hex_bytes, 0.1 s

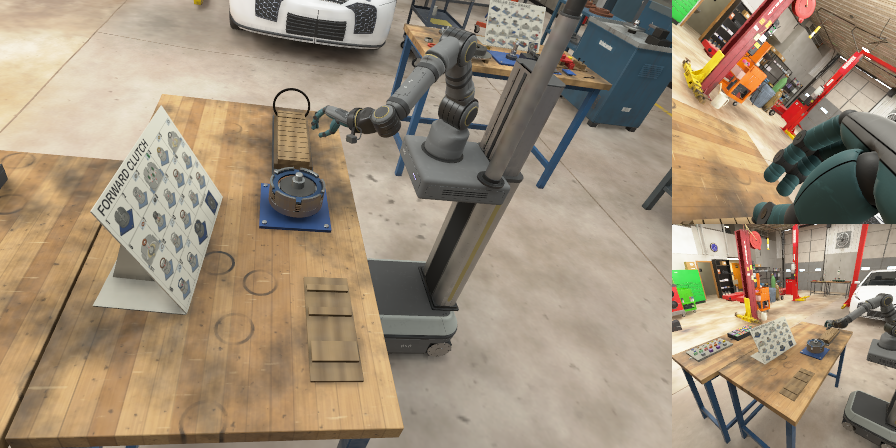R 53 589 1115, -44 86 27, -65 -51 56, 15, tips 12 26 104, 20 53 105, 5 53 105. Base. Camera 1660, 11 63 77, 99 -17 0

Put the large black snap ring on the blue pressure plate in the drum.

7528F085B8547D3893D0C800800800800800800800800800800800800
